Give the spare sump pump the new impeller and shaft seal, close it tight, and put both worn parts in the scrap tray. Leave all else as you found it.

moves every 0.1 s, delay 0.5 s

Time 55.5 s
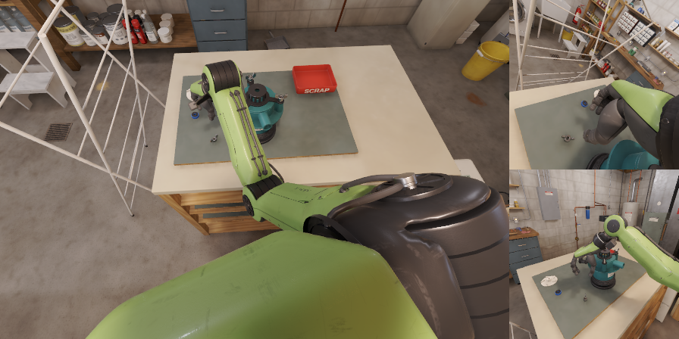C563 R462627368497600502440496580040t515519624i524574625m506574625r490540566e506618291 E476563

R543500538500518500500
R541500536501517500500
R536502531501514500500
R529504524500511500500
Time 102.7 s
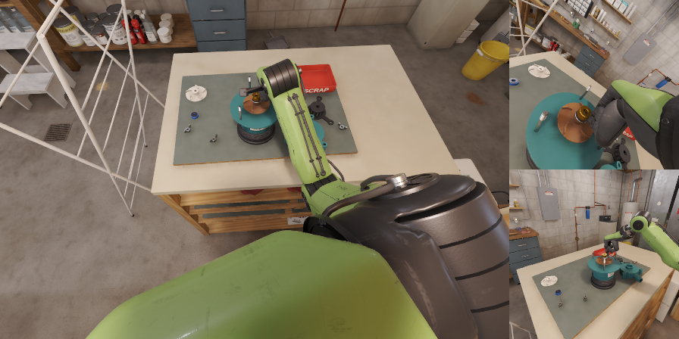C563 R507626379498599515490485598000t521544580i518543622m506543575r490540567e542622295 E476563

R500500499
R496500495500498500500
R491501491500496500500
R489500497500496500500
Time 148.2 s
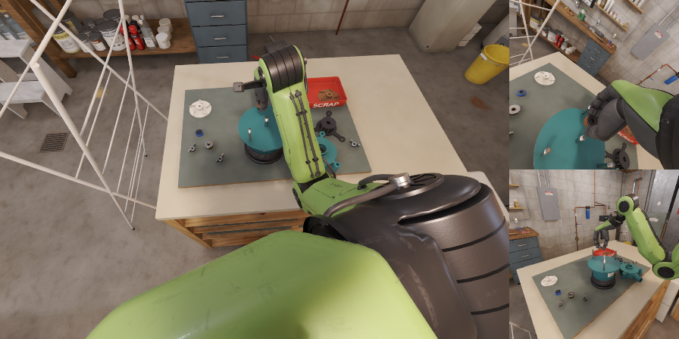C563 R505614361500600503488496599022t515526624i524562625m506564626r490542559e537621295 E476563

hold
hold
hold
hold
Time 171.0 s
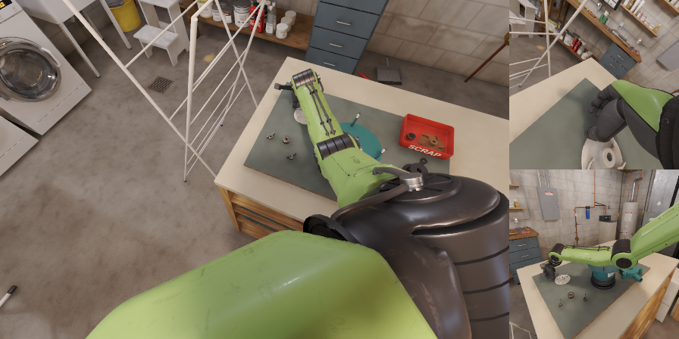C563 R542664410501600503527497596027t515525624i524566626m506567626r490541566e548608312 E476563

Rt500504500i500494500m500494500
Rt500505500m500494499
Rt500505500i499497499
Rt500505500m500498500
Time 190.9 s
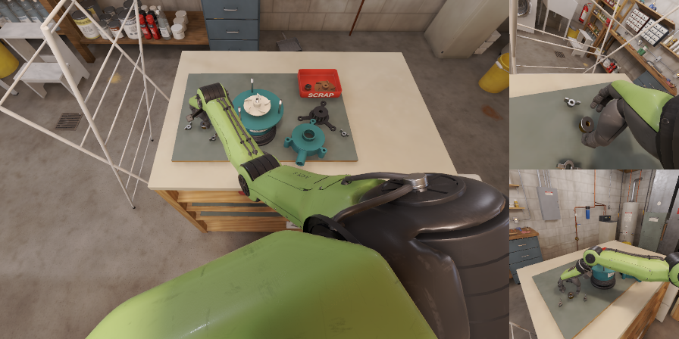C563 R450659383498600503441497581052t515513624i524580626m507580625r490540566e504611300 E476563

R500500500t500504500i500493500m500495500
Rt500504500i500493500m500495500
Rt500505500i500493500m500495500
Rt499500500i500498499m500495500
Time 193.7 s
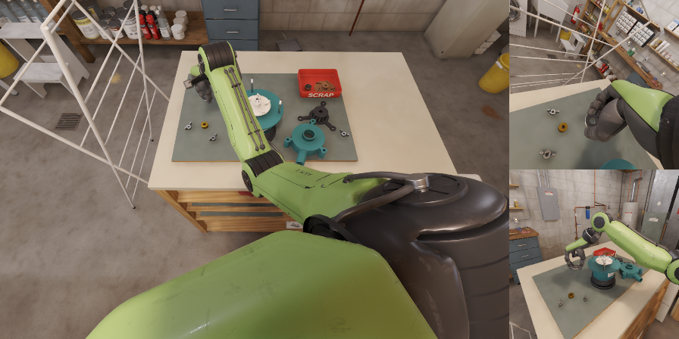C563 R461626382497600503447496585023t515524625i524562626m506563625r490543556e506610303 E476563

R548502495500517499500
R538506496500513499500
R527510498500509499500
R514508499500505499500
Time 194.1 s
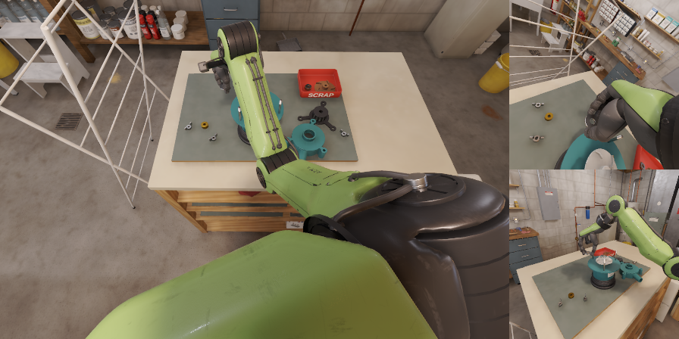C563 R479615381498600503463496593023t515524625i524562626m506563625r490543556e516612305 E476563

hold
hold
hold
R499507500
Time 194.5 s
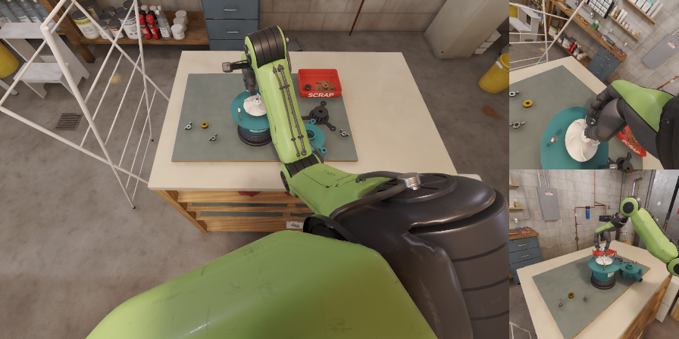C563 R498616379499600504485496599023t515524625i524562626m506563625r490543556e530616304 E476563

R499514501500499500500
R499517500
R499514500
R500510500
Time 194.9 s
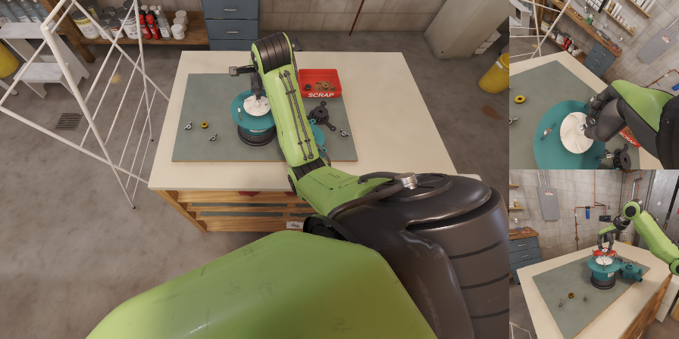C563 R502618378500600503489496599023t515524625i524562626m506563625r490543556e533617303 E476563

R500507500
R500506499
R499505499
R499503500
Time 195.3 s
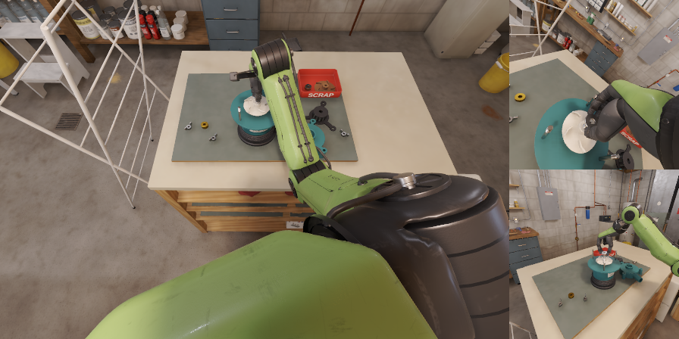C563 R501623379500600503488497599023t515524625i524562626m506563625r490543556e534618301 E476563

hold
hold
hold
R500502500
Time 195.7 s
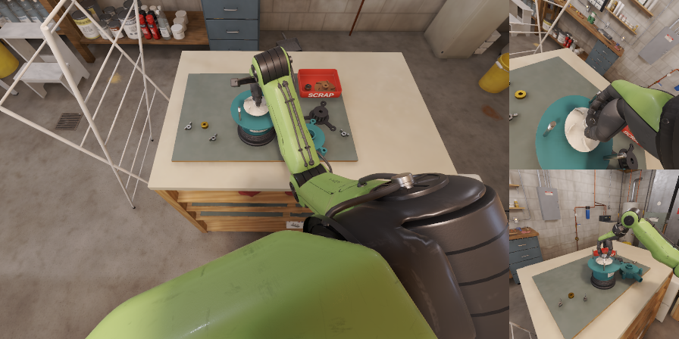C563 R502626378500600503488497599023t515524625i524562626m506563625r490543556e534620299 E476563

R500505500
R500505500
hold
hold
hold
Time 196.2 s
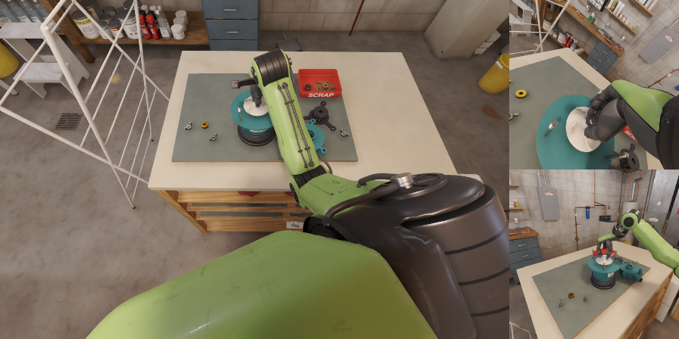C563 R501627378499600503488497599023t515524625i524562626m506563625r490543556e534620299 E476563

hold
hold
R500501500
hold
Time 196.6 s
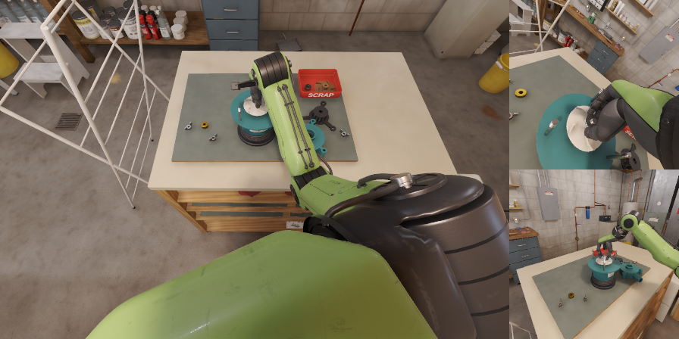C563 R501629379499600503488497599023t515524625i524562626m506563625r490543556e535620298 E476563

hold
Rt501510498i499494498m500497499
Rt500503500i500498500m500499500
Rt500499500i500501500m500501500
R500500500t500498500i500502500m500502500
R500494500t500497500i499503500m500503500
R499486500t500496500i500504500m500504500
R496474500500499500500t500490500i500515499m500512500r500498504
R490467501500497500500t501493500r500499505
R475472502500492500500t501497500r500499505
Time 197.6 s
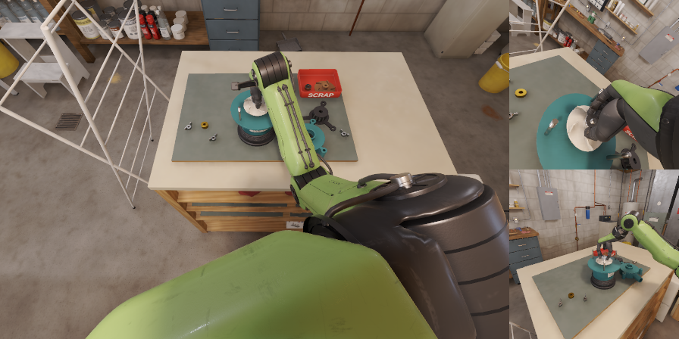C563 R501629379499600503488497599025t515523625i524562627m506564625r490543556e535620298 E476563

R461483504500486500500i500503500r500499506
R451492505500483500500m500501500r500499505
R448497505500483501500
R448502505500484501500i500499500r500500502
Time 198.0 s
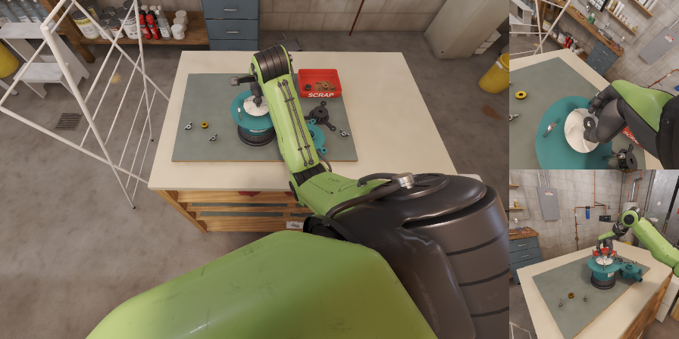C563 R501623379500600503487497599037t514518625i524569626m507571625r490542557e533619300 E476563

R450507505500485501500
R453517504500487500500
R459529503500489500500
R468539502500492500500
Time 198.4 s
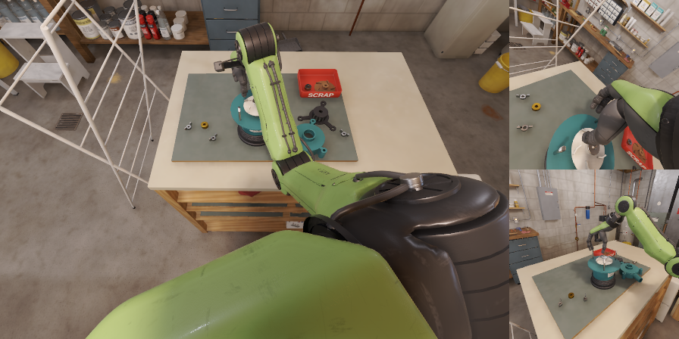C563 R487615380499600503471497596049t515515625i524579626m507578625r490541564e521614305 E476563

R476545502501495501500
R481549501501496501500
R484550501501497500500
R487549501500498500500
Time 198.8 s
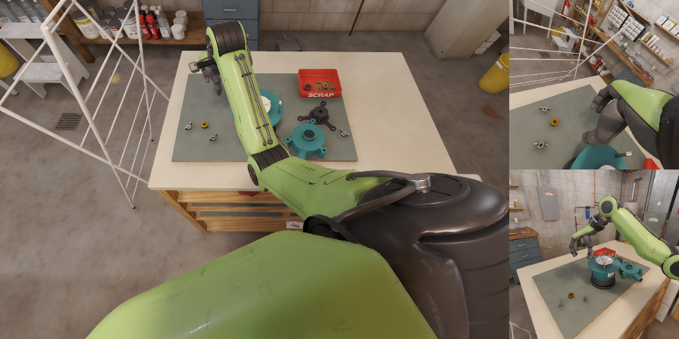C563 R466618382498600502451497587049t515515625i524578626m507578625r490541566e508609306 E476563

R490549500500499500500
R495543500
R499533500
R501518500
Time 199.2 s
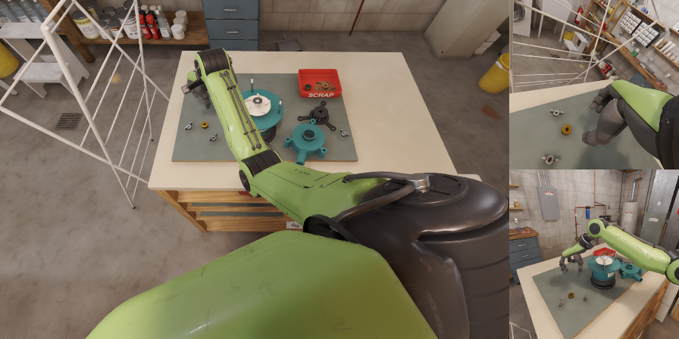C563 R455636383498600502443497582049t515515625i524578626m507578625r490541566e504610302 E476563

hold
R500500500
hold
R500501500t500505500i500495500m500496500
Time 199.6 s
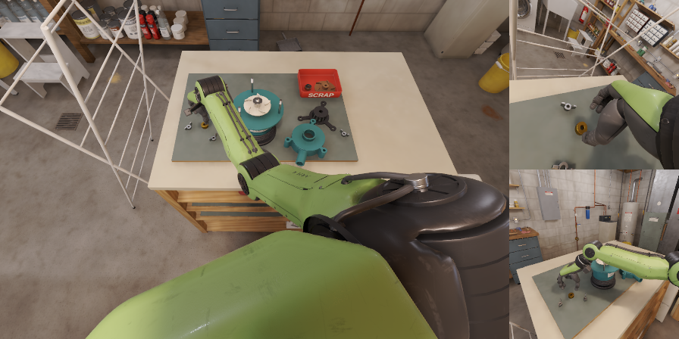C563 R450656383498600502441497581049t515515625i524578626m507578625r490541566e504610301 E476563

R500505500i500494500m500495500
R500510500t500506500i500494500m500495500
R500510500500501500500t500505500i500494500m500495500
R500508501t500505500i500494500m500495500
R500506500t500506500i500494500m500495500
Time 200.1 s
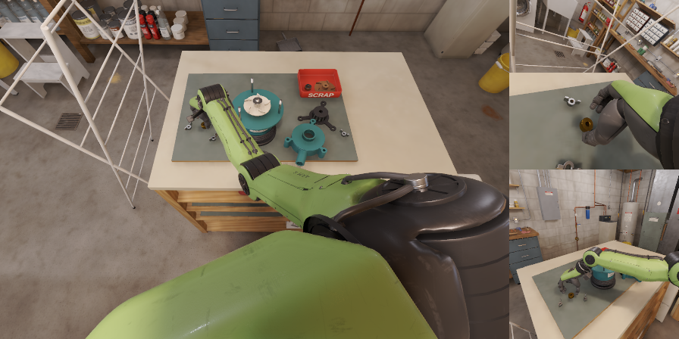C563 R451660384498600503441497581049t515515625i524578626m507578625r490541566e504611301 E476563

Rt499506500i500494500m500495500
R500502500t499501500i500494500m500495500
R499502500i500493500m500495500
Rt500499499i500499499m500495500
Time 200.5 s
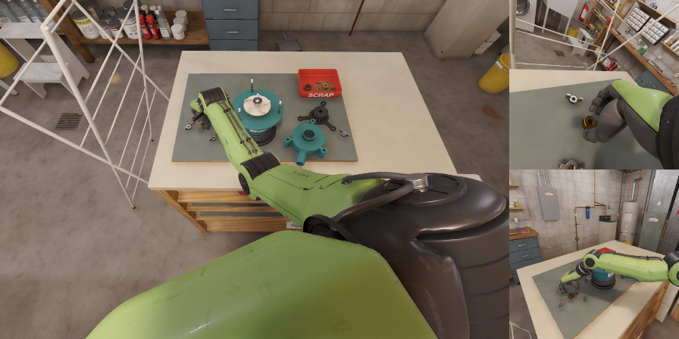C563 R450664384498600503441497581035t515521625i524571626m507572625r490541566e504610301 E476563

Rm500495500
Rt500504499i499496499m500499499
Rt501512498i499492499m500497498r500500499
R500501500t502520495i499489497m499494496r500500497
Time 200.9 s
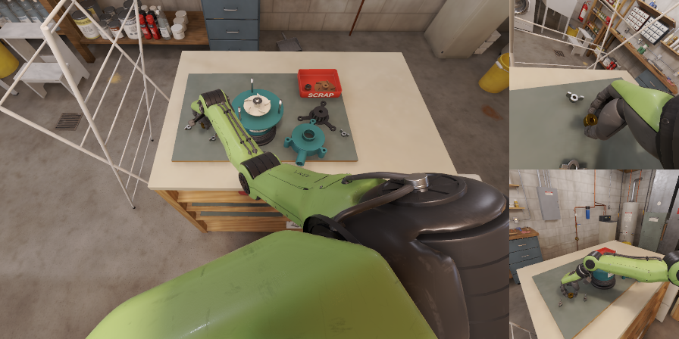C563 R450665384498600503442497581024t515526625i524564626m506566625r490541566e504610301 E476563

R500501500t502524493i498488496m499491496
Rr500500497
Rr500500497
Rr500500497
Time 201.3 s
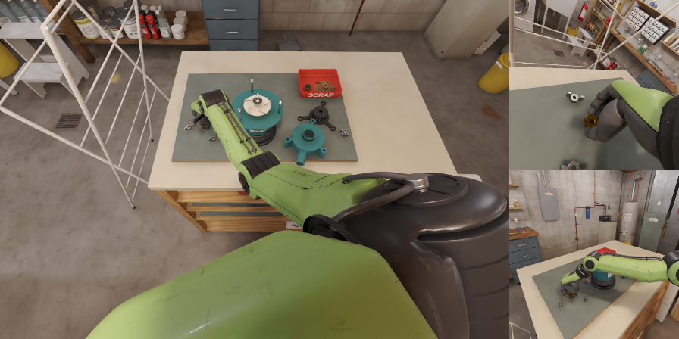C563 R450666384498600503442497581022t515524624i524562625m507562626r490541566e504610301 E476563

Rr500500497
hold
Ri498488496r500501497
hold
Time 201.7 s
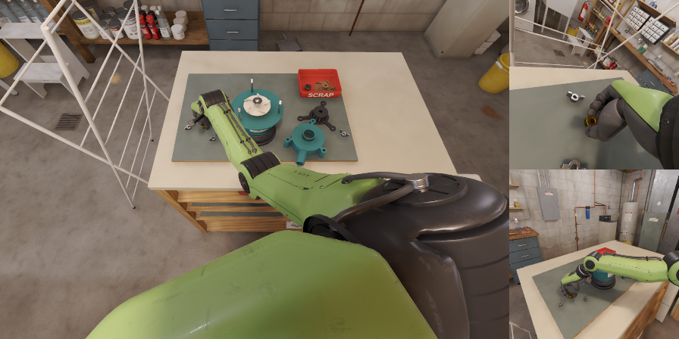C563 R450666384498600503442497581019t514527624i524559625m506561624r490541563e504610302 E476563

R500496500
R500491500r500501498
R500485500
R500480500501499500500
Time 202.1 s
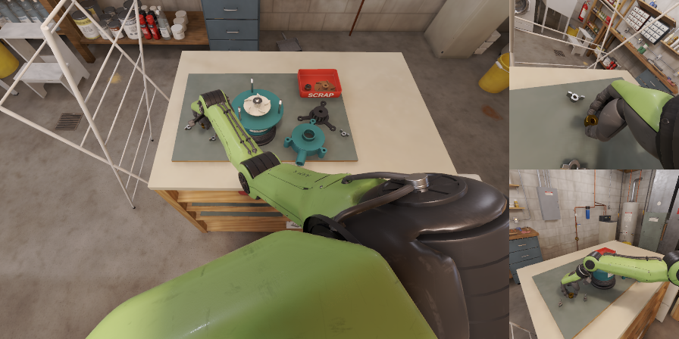C563 R450666384498600502442497581019t514527624i524560626m506562625r490541559e504610302 E476563

R500471500
R502462500500500500500
R507454500
R513451499499502500500
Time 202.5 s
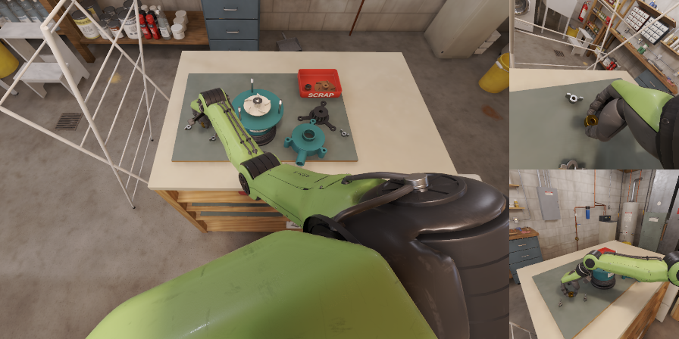C563 R451663384498600503442497581019t514527624i524559626m506562625r490542556e504610301 E476563

R518450498499504500500
R521451498500505500500
R525453497500506500500
R529456497500507500500
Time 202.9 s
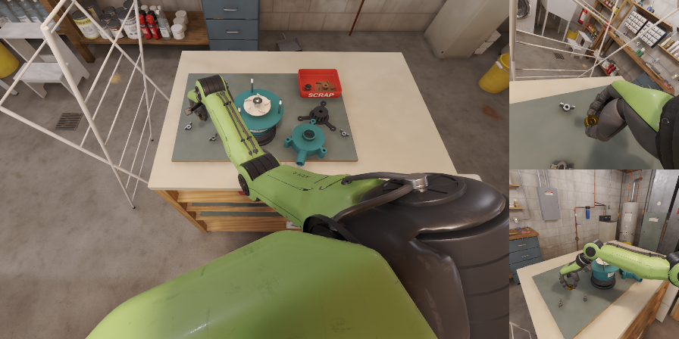C563 R451650384498600503441496581019t514527624i524559626m506562625r490542556e504611300 E476563

R536464497500510500500
R544474496499512500500
R550486495499515499500
R552494495500516499500t504522493i497487495m500492497r500501500
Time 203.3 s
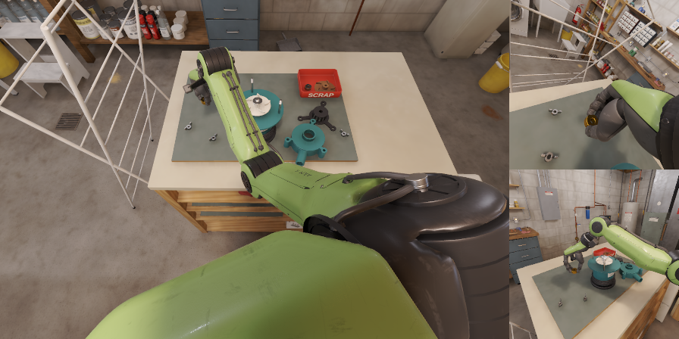C563 R459630383497600503445496584019t514527624i524559626m506562625r490542556e505610302 E476563

R552499495500517499500
R549501495500517499500
R540503496500514499500
R530504497500510499500
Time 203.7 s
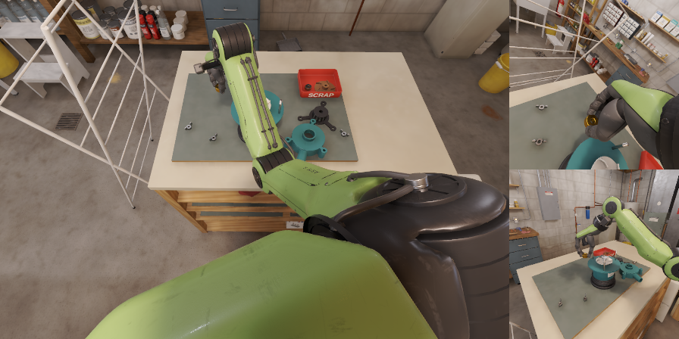C563 R475616381498600503459496591019t514527624i524559626m506562625r490542556e512611305 E476563

R516503499500506499500t503519495i498488496m500493498
R506501500t503516496i498490496m500495498
hold
hold
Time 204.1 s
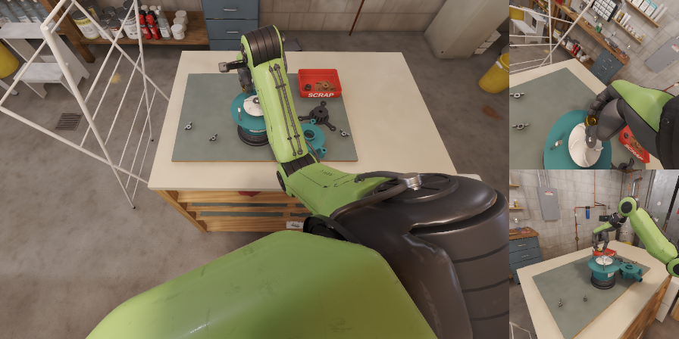C563 R496616379499600504482496598019t514527624i524560626m506562625r490543556e526615304 E476563

R500507500
R500513500
R500516500
R499513500500499500500
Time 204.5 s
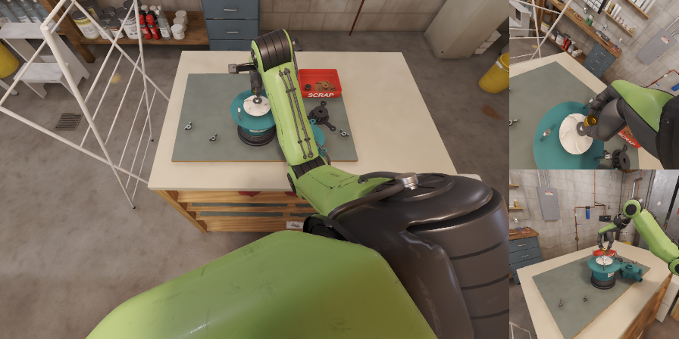C563 R502617378499600504489496599019t515526624i524560626m506562625r490543556e533617303 E476563

R499510500
R499507500
R500505500
R500504500
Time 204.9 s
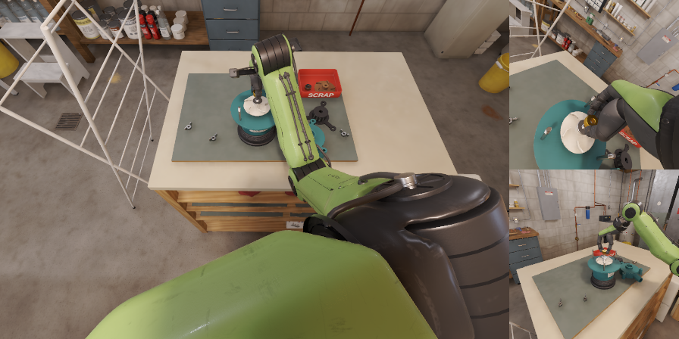C563 R502620378500600504489496599019t515526624i523560625m506562625r490543556e533617302 E476563

Rt502518495i499489496
hold
Rt502520495i498488496m500494498
Rt503522494i497487496m499493498
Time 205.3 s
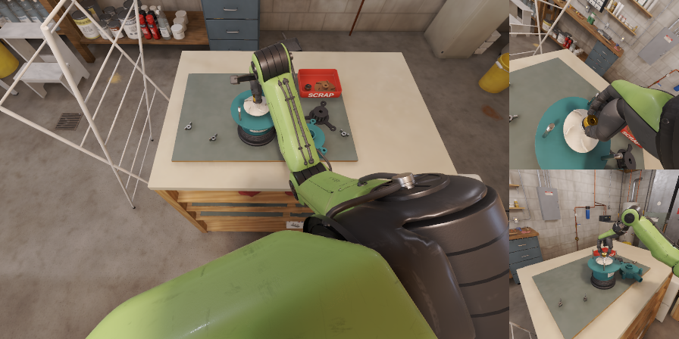C563 R502624378500600503488496599019t515526624i523560625m506562625r490543556e534619300 E476563

Rt502517495i498490496m499494498
Rt501506499i500497499m500498499
R500502500499500500500t500499500i500501500m501501500
R500502500t500498500i500502500m501503500
R500501500t500497500i500503500m500503500
R500493500500500500500t500496500i500504500m500504500
R501484500501501500500t500495500i500510500m500507500r500498504
R507479504504502500500t500499500r500497506
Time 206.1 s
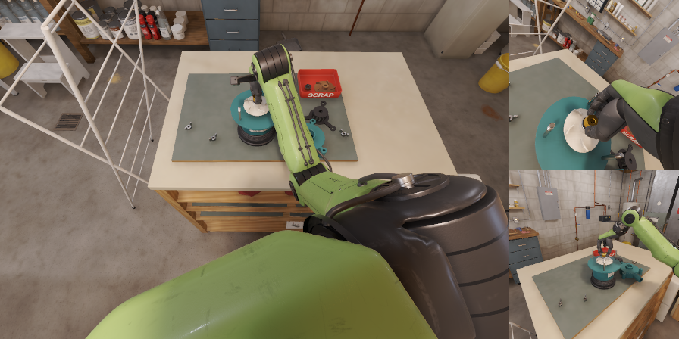C563 R502624379500600504488496599019t515526624i525559625m506561625r490543556e534619300 E476563

R513480507506504501500i499506500r500498507
R517484509508505501500r500499506
R518490509508504501500
R512495505505503500500r500500502
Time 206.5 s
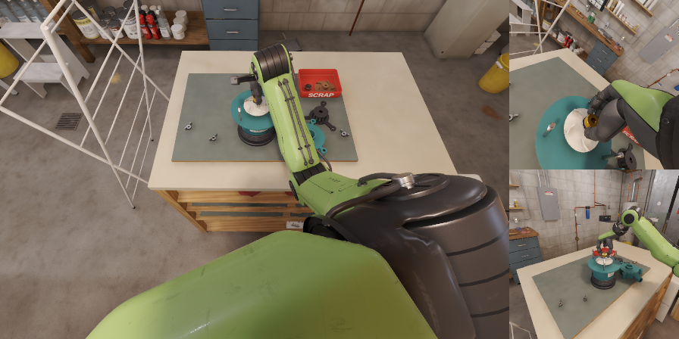C563 R502624378500600503488497599026t515523625i525563626m507565625r490543556e534619300 E476563

R505498502502501500500r500500501
Rr500500501
hold
Rt501501500
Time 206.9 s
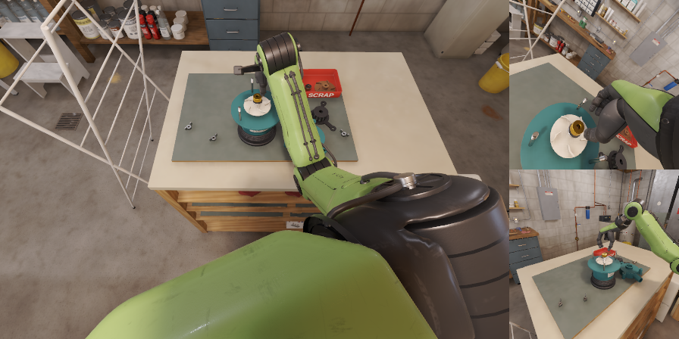C563 R506616381499599511493489599035t515521625i524571626m507571625r490540563e538617303 E476563

Rt515506500i501510501m500505502r500500501
Rt541526492i502535496m500523504r500499516
Rt550546477i503558482m499556496r497525548
Rt534560461i502554474m498569479r493577546
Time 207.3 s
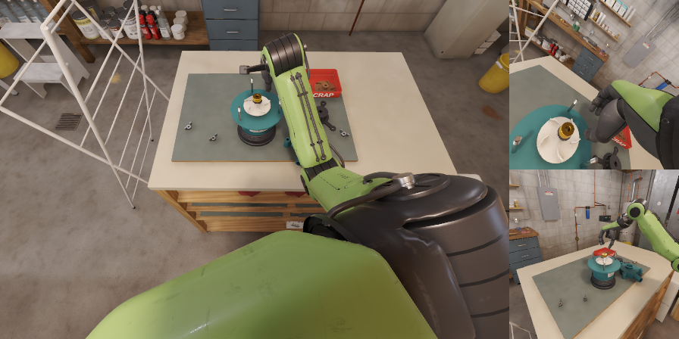C563 R509615383499599516496484599035t515521625i524572626m507571625r490540566e541617303 E476563

Rt499560456i501534477m497552474r493597515
Rt488537472m498525481r496572486
Rt490513490m499504496r499530483
Rt499498503i496491509m500490508r500510491
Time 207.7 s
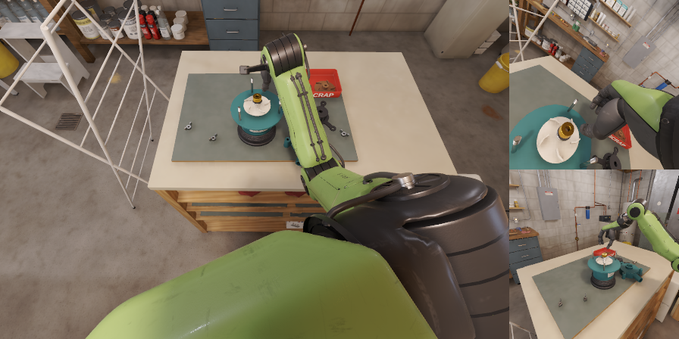C563 R509615383499599516496484599038t534529624i525586626m507580628r490539571e541617303 E476563

Rt497486510i490462526m499452522r501482511
Rt488473513i490429528m500410501r504429514
Rt476461507i495422514m502413467r507405480
Rt467457495i500449501m503448453r506429453
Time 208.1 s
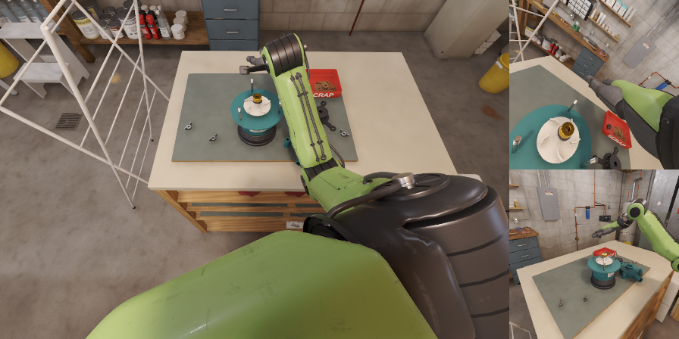C563 R509615383499599516496484599030t563600576i527641599m504650605r483633609e541617302 E476563

Rr504473454
Rt488485496i500496499r501496479
Rt494496498i500497499m500499494r500500492
R500502500t498498499i500497499
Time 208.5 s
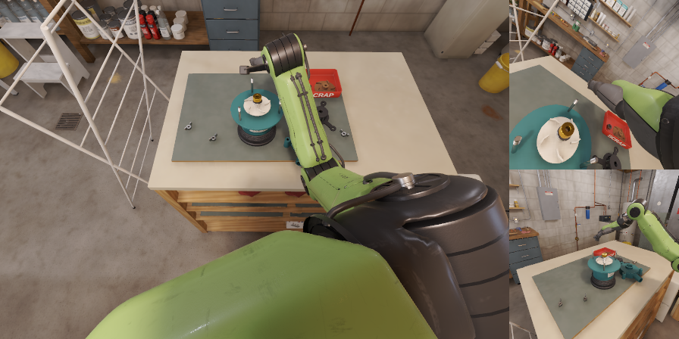C563 R509615383499599516496484599000t555588586i517604625m503595625r484611618e541617303 E476563

R500512500t497499498m500500497r500500499
R500523500500499500500
R500524499t499500499
R498517500500498500500
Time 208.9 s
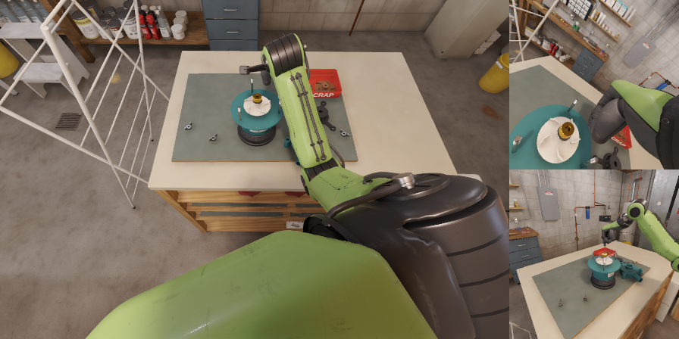C563 R509615383499599516496484599000t524546582i517551626m506544579r490540569e541617303 E476563

R487509503500495500500
R478505504500493500500
R485501498
R499500489
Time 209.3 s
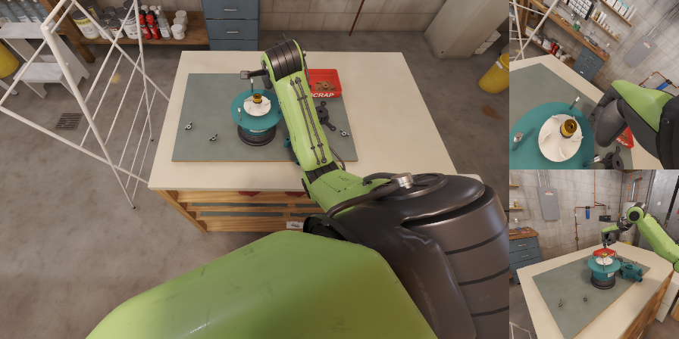C563 R509619383499599515495485599000t521545581i517548625m506543575r490540566e542619300 E476563

R506500481
R506500478i500498500
R501500476500499500500i501494498
R498501475499498500500i502489497
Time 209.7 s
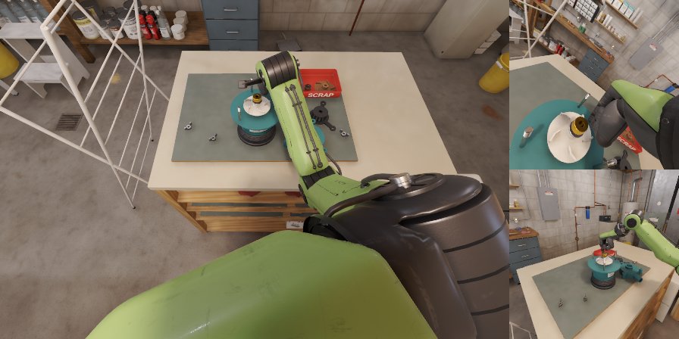C563 R505625384498599515489485598000t521544580i517548625m506543575r490540566e539620298 E476563

R504501483499502500500
R512500499500506500500i501493498
R511500523500506500500i499500500
R503501538i500502501
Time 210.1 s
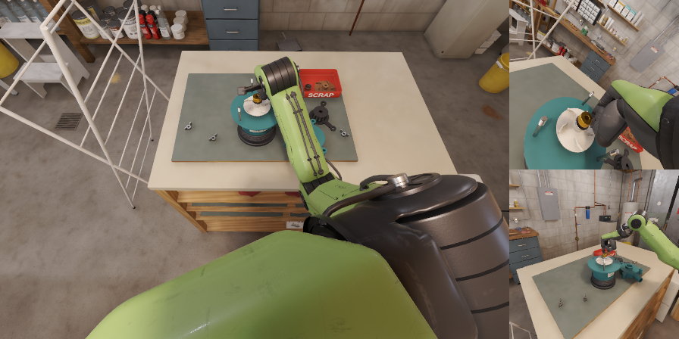C563 R505624378498599516488484598000t521544580i516557627m506543575r490540566e540622294 E476563

R487501532499497500500
R476500515500493500500
R484499497
R500498487501499500500
